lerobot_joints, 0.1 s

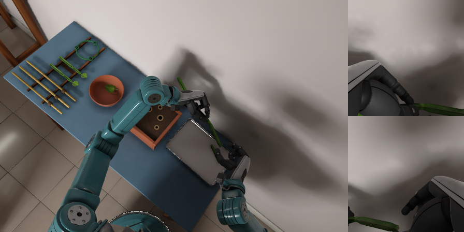R joints 60 13 -51 127 8 -98 112, 518 15 297, 42 69 -59, 86 -51 1, 20, tips 15 22 124, 15 71 126, 7 43 74. L joints 54 24 -11 99 67 -82 40, 575 130 292, -11 -77 -63, -99 16 -2, 0, tips 16 -38 124, 16 -56 126, 6 -45 63. Torso joints 259. Base. Camera 202 134 1100, 36 10 -93, 57 -81 13
{"right_j1.pos": 59.9, "right_j2.pos": 13.3, "right_j3.pos": -50.8, "right_j4.pos": 126.9, "right_j5.pos": 8.4, "right_j6.pos": -98.5, "right_j7.pos": 111.9, "right_grip.pos": 21, "right_thumb_x.pos": 15.1, "right_thumb_y.pos": 22.1, "right_thumb_z.pos": 124.4, "right_index_x.pos": 15.2, "right_index_y.pos": 71.0, "right_index_z.pos": 125.8, "right_middle_x.pos": 6.6, "right_middle_y.pos": 43.1, "right_middle_z.pos": 73.9, "left_j1.pos": 53.5, "left_j2.pos": 24.0, "left_j3.pos": -10.5, "left_j4.pos": 99.1, "left_j5.pos": 67.1, "left_j6.pos": -82.5, "left_j7.pos": 39.5, "left_grip.pos": 0, "left_thumb_x.pos": 16.2, "left_thumb_y.pos": -37.6, "left_thumb_z.pos": 123.8, "left_index_x.pos": 16.0, "left_index_y.pos": -56.2, "left_index_z.pos": 125.5, "left_middle_x.pos": 6.5, "left_middle_y.pos": -44.9, "left_middle_z.pos": 62.7, "t1.pos": 259.1, "forward.pos": 0.0, "left.pos": 0.0, "turn_left.pos": 0.0}

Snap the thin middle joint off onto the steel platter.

{"right_j1.pos": 63.5, "right_j2.pos": 10.1, "right_j3.pos": -56.0, "right_j4.pos": 119.7, "right_j5.pos": 6.6, "right_j6.pos": -96.0, "right_j7.pos": 116.2, "right_grip.pos": 14, "right_thumb_x.pos": 15.1, "right_thumb_y.pos": 26.1, "right_thumb_z.pos": 124.4, "right_index_x.pos": 15.2, "right_index_y.pos": 64.0, "right_index_z.pos": 125.8, "right_middle_x.pos": 6.5, "right_middle_y.pos": 43.3, "right_middle_z.pos": 73.6, "left_j1.pos": 53.4, "left_j2.pos": 24.0, "left_j3.pos": -10.5, "left_j4.pos": 99.1, "left_j5.pos": 67.1, "left_j6.pos": -82.5, "left_j7.pos": 39.5, "left_grip.pos": 0, "left_thumb_x.pos": 16.7, "left_thumb_y.pos": -49.8, "left_thumb_z.pos": 119.4, "left_index_x.pos": 17.9, "left_index_y.pos": -43.4, "left_index_z.pos": 120.7, "left_middle_x.pos": 6.4, "left_middle_y.pos": -44.8, "left_middle_z.pos": 63.2, "t1.pos": 259.5, "forward.pos": 0.0, "left.pos": 0.0, "turn_left.pos": 0.0}
